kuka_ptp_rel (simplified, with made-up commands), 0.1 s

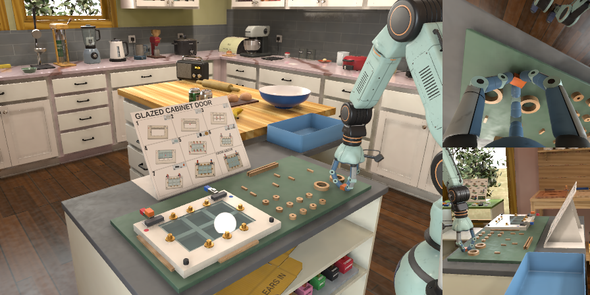R joints 23 22 122 8 29 -114, 358 -159 30, 0 1 -100, 9 100 1, 16, tips 0 -15 146, 15 8 146, -14 8 146. Torso joints 274. Base. Camera -241 878 586, 72 -59 -35, -63 -77 0

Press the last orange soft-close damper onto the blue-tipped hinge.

GRIP(0.8)
